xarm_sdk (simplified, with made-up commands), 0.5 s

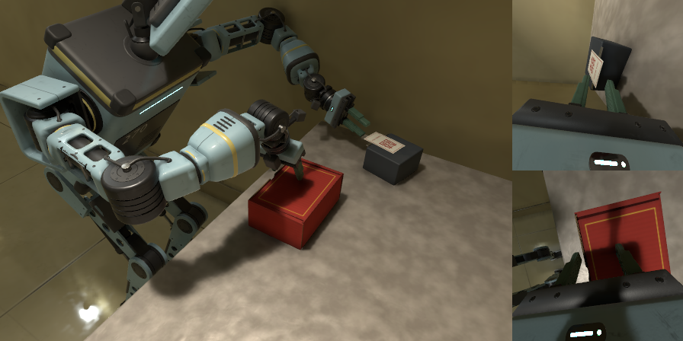R 536 36 97, 6 43 -90, 100 -6 4, 63. L 634 351 85, 91 -33 -26, -25 8 -97, 29. Base. Camera 873 -723 727, -39 69 -61, 87 49 0
right.set_servo_cartesian([536.3, 36.4, 96.9, 177.7, -25.6, 87.4])
right.set_gripper_position(485)
left.set_servo_cartesian([633.9, 350.9, 84.9, -104.9, -0.6, -109.6])
left.set_gripper_position(227)
base.move(0.0, 0.0, 0.0)

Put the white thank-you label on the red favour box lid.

right.set_servo_cartesian([559.1, 2.3, 127.2, 178.7, -25.2, 87.0])
right.set_gripper_position(260)
left.set_servo_cartesian([669.2, 332.3, 79.4, -105.0, -0.6, -109.2])
left.set_gripper_position(3)
